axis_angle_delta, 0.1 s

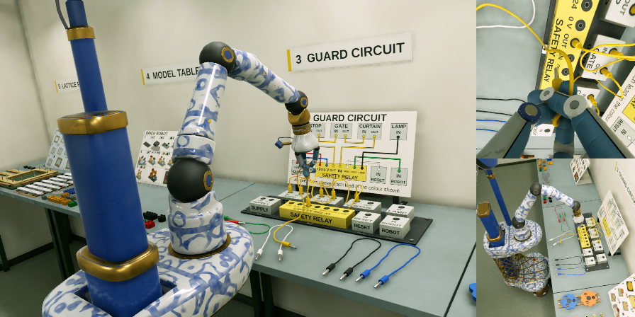R 566 -36 930, 14 -5 -99, 95 -28 15, 28, tips 0 17 136, -6 -23 134, 26 -1 130. Base. Camera -553 -697 1322, 73 64 -24, 63 -77 -12

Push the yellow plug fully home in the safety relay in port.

position: 2.8 0.8 -3.3; rotation: 0.00 -0.98 0.19 1.2; gripper: 3.9; thumb: 0.0 0.5 -0.4; index: -2.2 0.7 -1.2; middle: 0.0 -1.4 -0.6
base: 0.0 0.0 0.0
